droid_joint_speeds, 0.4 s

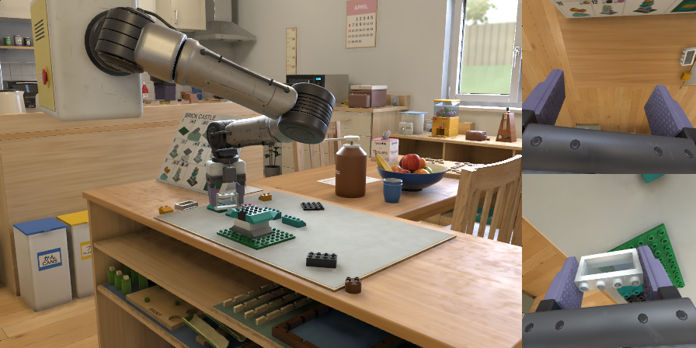R joints 67 27 -106 122 -122 80 21, 324 -61 87, 0 0 -100, 98 -18 0, 63. L joints -28 86 36 113 90 -98 21, 372 525 334, 0 0 -100, 0 -100 0, 94. Torso joints 578. Base. Camera -235 -1213 413, 49 85 -20, 87 -50 -1

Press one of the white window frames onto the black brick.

[-0.05, 0.30, 0.32, 0.09, 0.11, 0.16, 0.95, 0.46, 0.00, 0.00, 0.00, 0.00, 0.00, 0.00, 0.00, 0.00, 0.000, 0.000, 0.000, 0.000]
